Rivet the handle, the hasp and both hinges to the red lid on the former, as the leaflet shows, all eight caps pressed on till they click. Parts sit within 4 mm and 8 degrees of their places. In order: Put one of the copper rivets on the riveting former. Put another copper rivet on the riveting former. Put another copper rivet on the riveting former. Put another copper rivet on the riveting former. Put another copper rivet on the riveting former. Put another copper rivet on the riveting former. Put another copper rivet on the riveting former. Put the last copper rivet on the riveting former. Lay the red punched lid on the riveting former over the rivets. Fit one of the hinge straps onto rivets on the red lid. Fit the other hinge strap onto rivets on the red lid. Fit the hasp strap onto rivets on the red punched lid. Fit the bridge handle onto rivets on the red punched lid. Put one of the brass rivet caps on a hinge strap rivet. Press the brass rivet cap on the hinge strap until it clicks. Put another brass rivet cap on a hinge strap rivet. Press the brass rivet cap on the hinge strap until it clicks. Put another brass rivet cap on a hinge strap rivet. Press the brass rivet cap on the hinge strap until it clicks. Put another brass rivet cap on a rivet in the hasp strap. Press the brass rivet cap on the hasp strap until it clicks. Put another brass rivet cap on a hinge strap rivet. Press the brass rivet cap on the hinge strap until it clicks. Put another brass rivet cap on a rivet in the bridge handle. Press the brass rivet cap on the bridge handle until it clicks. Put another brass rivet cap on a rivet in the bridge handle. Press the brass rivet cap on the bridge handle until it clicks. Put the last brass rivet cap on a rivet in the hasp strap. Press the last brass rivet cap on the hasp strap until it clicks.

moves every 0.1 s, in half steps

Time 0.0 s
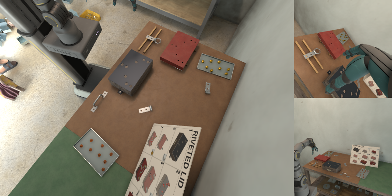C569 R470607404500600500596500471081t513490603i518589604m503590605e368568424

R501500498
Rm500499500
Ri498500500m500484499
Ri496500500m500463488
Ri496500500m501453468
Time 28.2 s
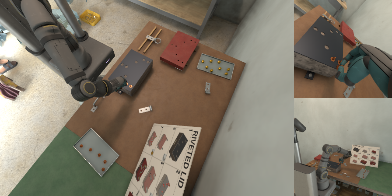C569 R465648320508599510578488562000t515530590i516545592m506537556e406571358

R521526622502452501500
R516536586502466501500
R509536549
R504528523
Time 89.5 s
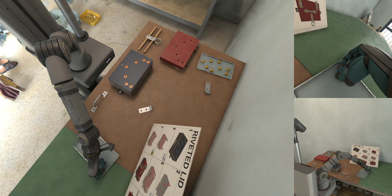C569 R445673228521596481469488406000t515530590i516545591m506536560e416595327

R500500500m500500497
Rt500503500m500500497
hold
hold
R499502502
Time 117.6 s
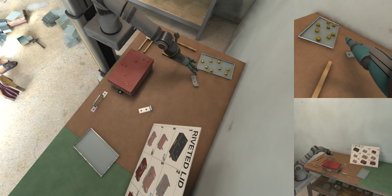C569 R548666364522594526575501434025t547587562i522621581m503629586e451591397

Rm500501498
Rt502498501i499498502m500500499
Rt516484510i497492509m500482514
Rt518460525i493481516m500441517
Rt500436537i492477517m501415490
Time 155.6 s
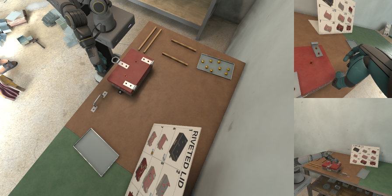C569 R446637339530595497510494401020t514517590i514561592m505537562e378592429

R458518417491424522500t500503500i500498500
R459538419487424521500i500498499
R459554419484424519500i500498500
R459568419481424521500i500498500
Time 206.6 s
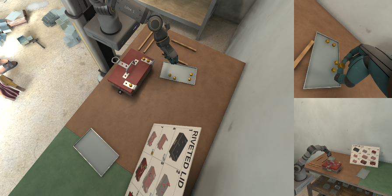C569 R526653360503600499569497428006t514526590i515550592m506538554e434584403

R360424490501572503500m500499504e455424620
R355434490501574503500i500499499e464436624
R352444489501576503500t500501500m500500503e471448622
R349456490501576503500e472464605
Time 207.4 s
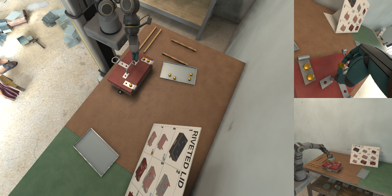C569 R480639356501600498494498400005t514526590i515550592m506537558e421571430

R390540491502558501500
R419560494499540502500m500500498
R448572495499524502500m500501498
R473564498
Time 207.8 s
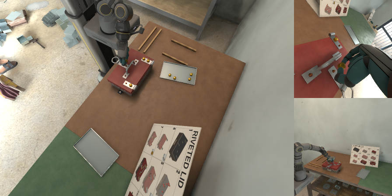C569 R469645355501600498474498403005t514526590i515550591m506537555e421570433

R488546497
R496526499
hold
hold
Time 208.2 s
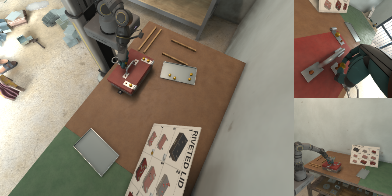C569 R467651354500600498472498404005t514526590i515550591m506538555e425569433

hold
Ri500497499
hold
hold
R500506500t501502500m500500501
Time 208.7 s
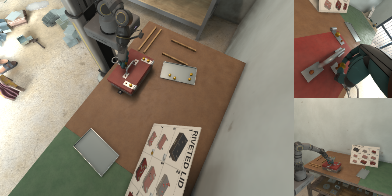C569 R467651354500600498472498404005t514526590i515550592m506538555e425569433

R502510501
R502516501m500499501
R503520499t500502499i500498499e533496509
R501518498t500501500i500499500m500500499e531496510
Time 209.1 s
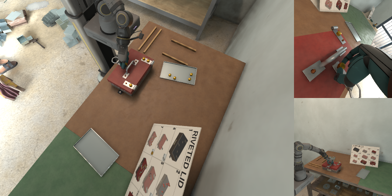C569 R467653355500600498472498404005t515526590i515550592m506537556e427569434

Rt500499500i500501500m500501499
Ri500502500
Rt500498500i500502500
Rt500497500i500503500
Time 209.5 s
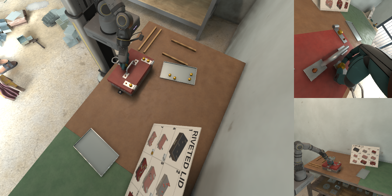C569 R467655354500600498472498404008t515525590i515552592m506538555e430569435

hold
Rt499500500i500503500m500499504
Rm500500505
R501498498t500501500m500500505
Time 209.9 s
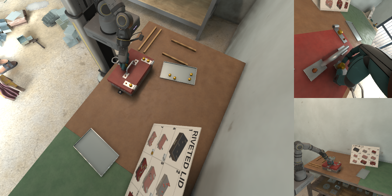C569 R467655354500600498472498404011t514523591i515555592m506537558e430569435

R501486498m499500504
R501472498
R497470486m500499502
R493480474501500503500
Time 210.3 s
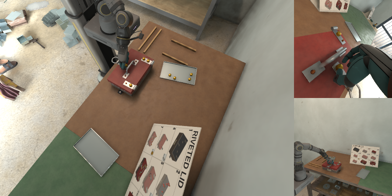C569 R467652354500600498472498404011t515523591i515556592m505537562e427569434

R495498474
R497512481e533498498
R499520491e517500494
R501524498e504502489
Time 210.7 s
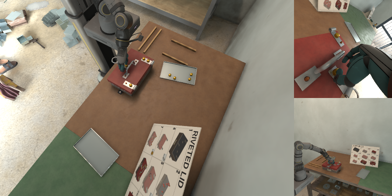C569 R466652351499600499472498404010t515523590i515556592m505536562e431569434

R500522500e502502490
Re502502494
R498516499500500500500
Rt501498503
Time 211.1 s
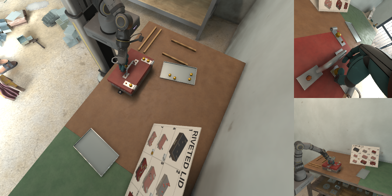C569 R467653351499600499472499404009t513525587i515556592m505536562e431569433

hold
Rt502497505
hold
Rt502496506e478504485
Rt503496506e455510472
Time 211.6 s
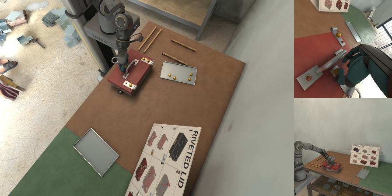C569 R467653351500600499472499404009t513525588i515556592m505536562e431569432

Re435518457
Rt503495507e425526449
Rt503495507e423534444
Rt503494507e426540443
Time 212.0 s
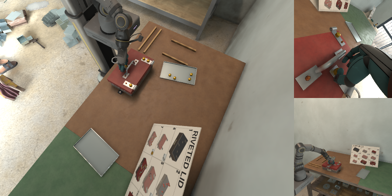C569 R466653351500600499472499404009t514524589i515556592m505536562e420572426

hold
Rt502493507e469522470
hold
hold
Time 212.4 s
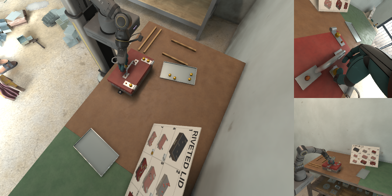C569 R466653351500600499472499404009t515524590i515556592m505536562e413576420

hold
Rt502492506
hold
R501516498
R503494499499498502500
R507466498499496502500t502492506
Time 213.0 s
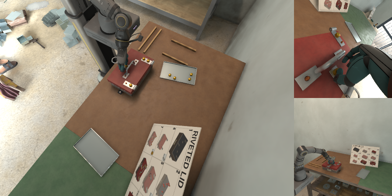C569 R466653351500600499473499404010t515524590i515556592m505536562e413577420

R526436499499492502500
R551414501498488499500t502493503
R588418500498482499500t499503497
R621438498500478500500t498506496e558496467
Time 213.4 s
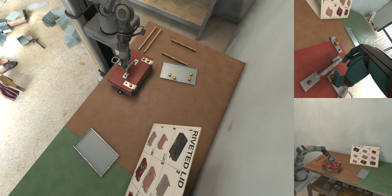C569 R470644351499600499476499403017t516516595i515556592m505536562e413576421

R645462497500478500500t498506496e580500450
R659480496500478500500e590512436
R662496497498478499500e595524428
R664508498498478499500e597536422
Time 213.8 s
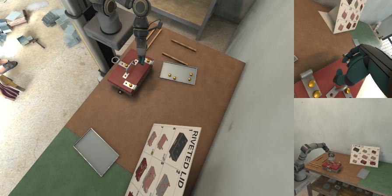C569 R494638351499600499489499401011t514523591i515556592m505536562e425577413

R664520498498476499500i499500500e602548422
R662530497498476499500e607558426
R660544497498474499500t500499500
R658552498498474499500i500501500
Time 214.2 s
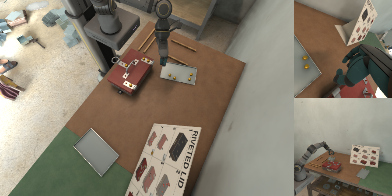C569 R518641351499600498501498400011t514523591i514556592m506536562e441585402

R653562498498476499500
R652568497498476499500
R647576498498476499500
R641584497498476499500e615600492
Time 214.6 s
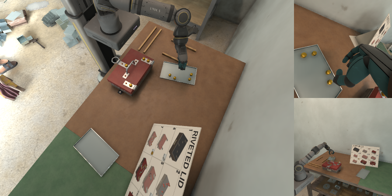C569 R540650351499600498513498401012t514522591i514557592m506536562e459596397

R619596497498478499500
R596606497499484497500
R563606497499490497500
R536594497
